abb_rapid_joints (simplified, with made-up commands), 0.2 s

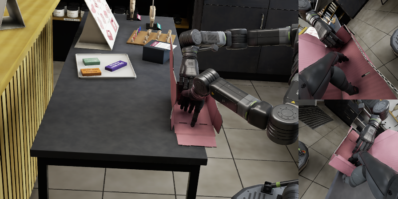R joints 86 0 -72 67 97 -75 -48, 479 149 834, 0 0 -100, -34 94 0, 37, tips 15 25 123, 21 77 125, 4 78 126, -13 76 122, -28 72 109. L joints 28 76 -17 115 97 -62 -45, 433 318 816, 17 4 -99, -39 92 -3, 96, tips 15 10 122, 21 -98 126, 4 -106 125, -12 -107 121, -28 -103 103. Torso joints 180. Base. Camera 121 1846 1614, 27 -86 -43, -94 -33 7
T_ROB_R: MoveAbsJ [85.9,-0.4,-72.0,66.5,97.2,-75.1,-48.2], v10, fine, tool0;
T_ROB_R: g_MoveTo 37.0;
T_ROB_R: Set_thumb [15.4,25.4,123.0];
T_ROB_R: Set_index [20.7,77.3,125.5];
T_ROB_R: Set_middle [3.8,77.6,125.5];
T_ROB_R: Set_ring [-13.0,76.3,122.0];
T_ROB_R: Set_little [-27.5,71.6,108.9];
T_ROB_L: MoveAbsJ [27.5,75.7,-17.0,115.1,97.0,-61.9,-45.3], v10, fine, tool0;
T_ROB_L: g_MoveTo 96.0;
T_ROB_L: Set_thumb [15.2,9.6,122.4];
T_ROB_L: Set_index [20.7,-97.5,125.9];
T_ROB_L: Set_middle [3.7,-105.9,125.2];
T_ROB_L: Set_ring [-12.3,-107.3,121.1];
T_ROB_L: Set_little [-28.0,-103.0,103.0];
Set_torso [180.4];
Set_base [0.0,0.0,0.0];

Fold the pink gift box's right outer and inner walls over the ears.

T_ROB_R: MoveAbsJ [85.9,-0.4,-71.9,66.1,97.2,-75.5,-48.3], v30, fine, tool0;
T_ROB_R: g_MoveTo 21.8;
T_ROB_R: Set_thumb [15.3,25.4,123.0];
T_ROB_R: Set_index [21.0,70.7,124.3];
T_ROB_R: Set_middle [4.0,73.5,124.8];
T_ROB_R: Set_ring [-12.7,74.1,121.5];
T_ROB_R: Set_little [-27.5,71.4,108.9];
T_ROB_L: MoveAbsJ [25.5,75.2,-17.6,114.1,96.9,-60.5,-47.2], v60, fine, tool0;
T_ROB_L: g_MoveTo 81.3;
T_ROB_L: Set_thumb [18.6,8.2,122.3];
T_ROB_L: Set_index [21.7,-91.4,127.0];
T_ROB_L: Set_middle [3.9,-106.6,125.1];
T_ROB_L: Set_ring [-12.2,-107.3,121.1];
T_ROB_L: Set_little [-28.4,-105.0,101.3];
Set_torso [179.4];
